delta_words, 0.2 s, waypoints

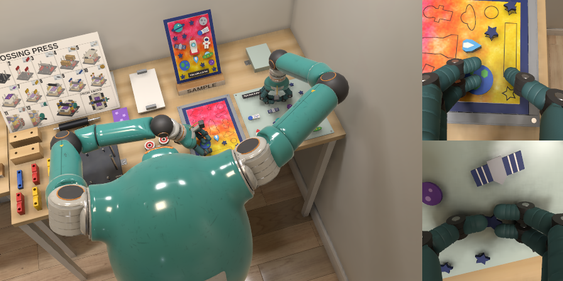R 182 1383 1025, 0 100 1, -100 0 3, 6, tips 0 -14 129, 12 9 130, -12 9 130. L -74 1345 814, 56 81 18, 27 2 -96, 26, tips 0 22 145, 12 -21 146, -12 -21 146. Base. Camera 1381, -4 85 53, 100 4 0

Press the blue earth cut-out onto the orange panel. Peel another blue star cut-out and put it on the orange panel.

R right 1 down 1 away 1 tipaway 0 close 6t500504499i500497499m500499499 L down 10 near 1 tipnear 1 open 4t500500500i500499500m500492504 B500500500
